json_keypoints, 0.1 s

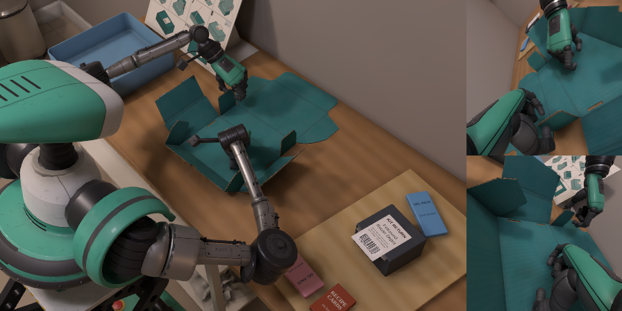R 521 -25 -1, 0 -1 -100, 71 70 -1, 29, tips 16 16 107, 16 77 107, 6 44 74, -10 40 66, -22 39 60. L 666 107 51, 13 1 -99, -6 100 0, 12, tips 17 -27 106, 18 -63 108, 6 -44 74, -10 -40 66, -22 -39 59. Base. Camera -132 -768 1157, 43 49 -76, 70 -72 -6
{"right": {"points": [521.4, -24.2, 119.3, 503.7, -42.2, -0.5, 538.5, -7.7, -0.8], "thumb": [15.7, 16.5, 107.1], "index": [16.0, 77.2, 107.5], "middle": [6.1, 43.8, 74.2], "ring": [-10.3, 40.2, 66.2], "little": [-21.7, 39.1, 59.8]}, "left": {"points": [649.9, 106.2, 169.8, 665.0, 122.8, 50.8, 667.0, 91.2, 50.9], "thumb": [17.4, -26.7, 106.5], "index": [18.3, -63.2, 108.0], "middle": [6.1, -43.5, 74.2], "ring": [-10.0, -40.1, 66.0], "little": [-21.6, -39.4, 59.3]}, "base": [0.0, 0.0, 0.000]}

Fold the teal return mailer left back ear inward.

{"right": {"points": [522.3, -23.4, 107.2, 500.4, -45.4, -11.8, 538.6, -7.4, -13.6], "thumb": [15.5, 15.7, 107.1], "index": [15.0, 85.2, 112.1], "middle": [6.1, 43.8, 73.5], "ring": [-9.9, 40.2, 66.1], "little": [-21.2, 39.4, 60.0]}, "left": {"points": [651.2, 107.2, 161.6, 666.3, 123.9, 42.7, 668.3, 91.9, 42.8], "thumb": [17.2, -24.2, 106.5], "index": [18.2, -58.2, 108.0], "middle": [6.1, -43.7, 73.8], "ring": [-10.0, -40.1, 65.5], "little": [-21.1, -39.5, 58.4]}, "base": [0.0, 0.1, 0.000]}
